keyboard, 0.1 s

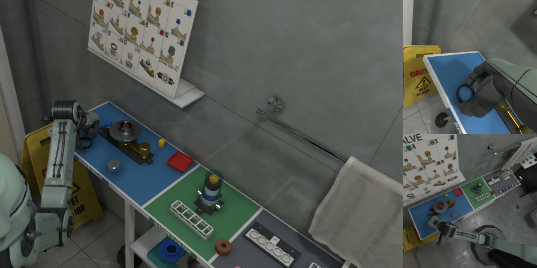R -314 963 1049, 1 100 2, 18 -3 98, 52, tips 20 19 148, 31 90 150, 8 89 149, -13 49 75. Camera 988, 8 64 76, 99 -12 0

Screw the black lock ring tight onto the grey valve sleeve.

> d10 r16 x15 thumb -1 0 1 index -1 -1 0 ring 0 0 -1
